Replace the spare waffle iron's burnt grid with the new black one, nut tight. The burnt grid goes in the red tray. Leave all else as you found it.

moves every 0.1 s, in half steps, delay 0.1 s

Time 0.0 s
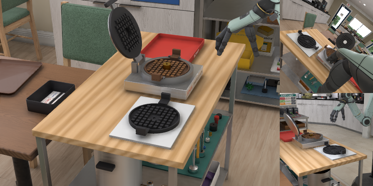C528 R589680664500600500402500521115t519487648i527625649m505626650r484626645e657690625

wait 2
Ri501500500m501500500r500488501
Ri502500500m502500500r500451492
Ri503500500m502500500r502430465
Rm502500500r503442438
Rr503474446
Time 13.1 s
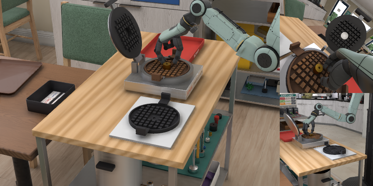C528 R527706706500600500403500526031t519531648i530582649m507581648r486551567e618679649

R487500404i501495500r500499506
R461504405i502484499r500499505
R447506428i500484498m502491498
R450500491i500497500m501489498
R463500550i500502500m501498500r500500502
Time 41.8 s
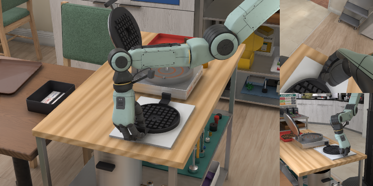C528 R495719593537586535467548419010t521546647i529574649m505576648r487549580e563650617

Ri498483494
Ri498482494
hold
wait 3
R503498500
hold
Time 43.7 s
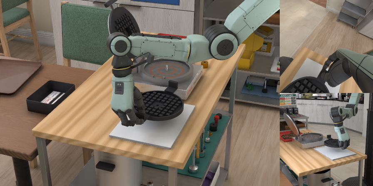C528 R494701596540585534460550423010t523546646i529575649m503574647r487549580e563650618

R485468568504546496500
R485482577504548496500
R486484578504548496500
R490484579504550496500
R493482582504550496500
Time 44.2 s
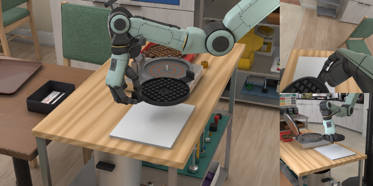C528 R491696614551585514433550445010t523546646i529575649m503574647r487549580e563651628

R496484585504550496500
R500486586504548496500
R503486589503548494500
R505484588503548494500
R509486589503548494500
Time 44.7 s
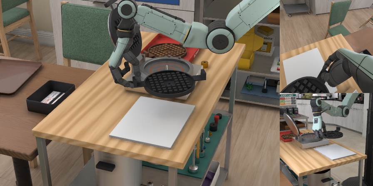C528 R491693637552585489415550483010t523546646i529575649m503574647r487549580e567655641

R513488590501548496500
R518488592500550494500
R520490591501550493500
R523490591500548494500
R526490589500548494500
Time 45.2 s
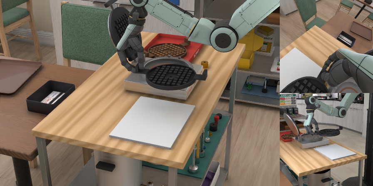C528 R495690661541585466417550524010t523546646i529575649m503574647r487549580e574658652

R530490587500548494500
R534492586500548494500
R537492585497548494500
R540494583497548494500
R541494581497550494500
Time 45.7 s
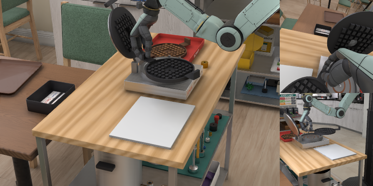C528 R503689685520584451437550560010t523546646i529575649m503574647r487549580e582662660

R544494578497550497500
R547494575497548497500
R550496572496548496500
R550496570496548496500
R552498567496548496500
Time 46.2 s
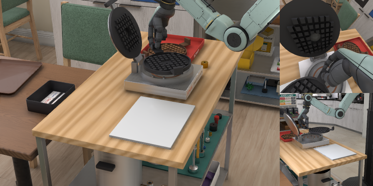C528 R516688708493584447476550583010t523546646i529575649m503574647r487549580e592665667

R554498562496548499500
R555498558496548499500
R556498554496550499500
R555500550496548499500
R549508544496542499500
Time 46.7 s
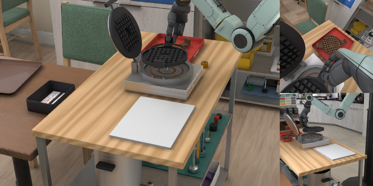C528 R529689723471584455513550585010t523546646i529575649m503574647r487549580e598668669

R540520536494536500500
R526532522494522500500
R511534508496508502500
R501520501
R501504499
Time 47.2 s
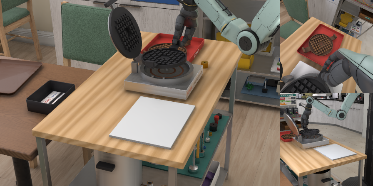C528 R536697730462584462532551580010t523545647i529575649m503574647r487549580e604670668

hold
hold
R500496500494500503500
R500496500493500504500
hold
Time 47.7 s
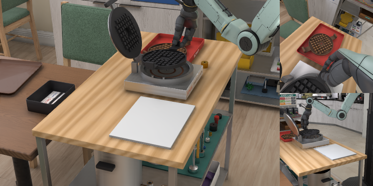C528 R536696730462584462532551580010t523545647i529575649m503574647r487549580e604670668

hold
R501496499494500503500
hold
R500496500494498503500
R501496499497494503500
R503498497502488504500
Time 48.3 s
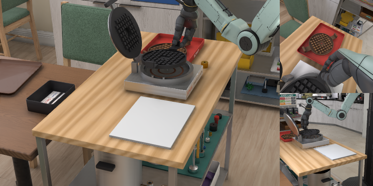C528 R535696730462584460531552580010t523546647i529575649m503574647r487549580e604670668

R503498494502488504500
R501498496502490504500
hold
R501498499
hold
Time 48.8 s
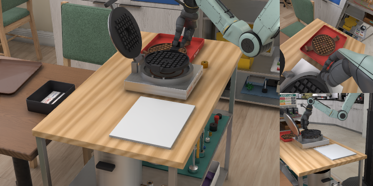C528 R536697729464585461524548584010t523545647i529575649m503574647r487549580e606671666

hold
hold
hold
hold
hold
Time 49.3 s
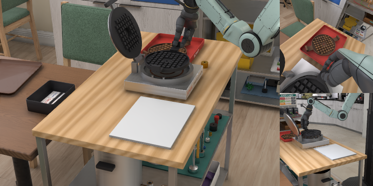C528 R536697729464585461524548584010t523545647i529575649m503574647r487549580e606671666

hold
R501502499
R501506499
R503508500
R501506501
R501506501
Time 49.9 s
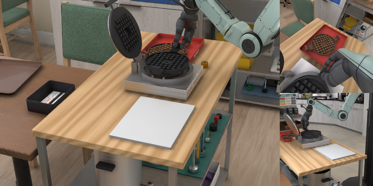C528 R536699729464585461524548584010t523546647i529575649m503574647r487549580e606672665

R500508500
R501512499
R501512499
R503512500
R501512501
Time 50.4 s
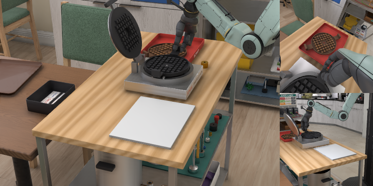C528 R536702729464585461524548584010t523545647i529575649m503574647r487549580e607672665

R500510500
R501508499
R501504499500500500500
R501500499506500500500
R501498499503500500500
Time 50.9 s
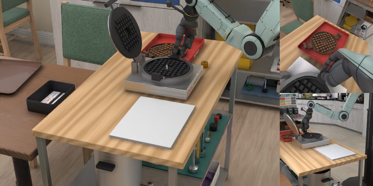C528 R536706729465586462524547585010t523546646i529575649m503574647r487549580e608673663

hold
hold
hold
R500496500
hold
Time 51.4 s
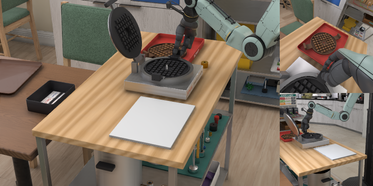C528 R536706729465587465524545586009t523546646i529575649m503574647r487549580e608674662

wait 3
R500498500499500501500
hold
hold
R500502500500498500500t503528486i499486495m502489495
R500500500t501510497i500495499m501496499
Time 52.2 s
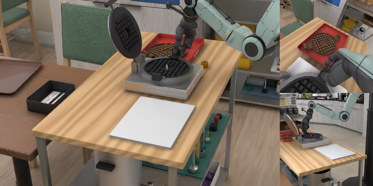C528 R536706729466588466524543587009t523546646i530575649m503574647r487549580e608674662

Rt500499500i500501500m500501500
hold
Ri500501500m499501500
R501492499t500500499i500501500
R501464499t500498499i500503500m499503500
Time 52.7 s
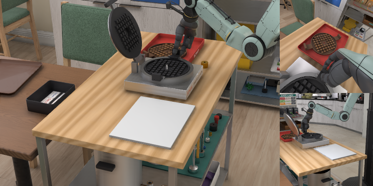C528 R536706729466587465523544587014t523543647i530577649m502576647r487549580e608674662

R506438500501496499500t499490501i500508501m500509501
R520448505508478494500t497482502i500513501m503515502
R534478511514458488500t497482502i501513501m503516502
R541504512517448488500t498486501i501509500m504511501
R544518512518448490500m503505501
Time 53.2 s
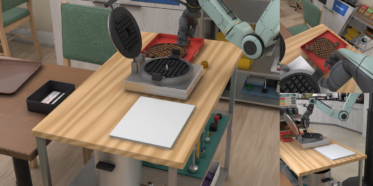C528 R541696730478592466506536593048t521525648i530592650m505593649r487549580e607673664

R545522510520448491500i500501500m502500501
R545524510520448494500i500498500m501498500
R544526509523448497500i500498500
R547526509523448500500m501498500
R548526507521448501500m501498500
